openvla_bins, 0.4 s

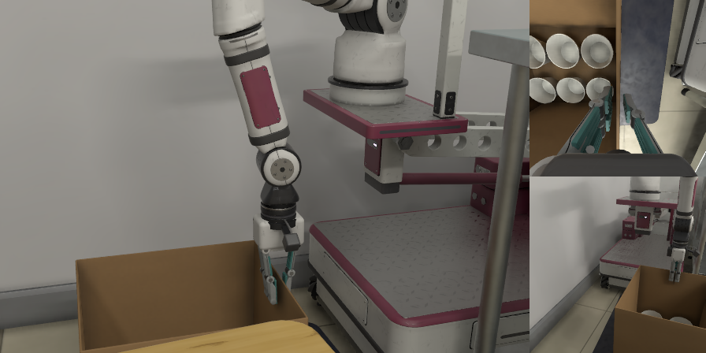R 25 209 1202, 1 95 32, 96 -10 27, 18. Camera 909, 1 -95 -32

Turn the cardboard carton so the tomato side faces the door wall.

127 129 131 128 126 127 0
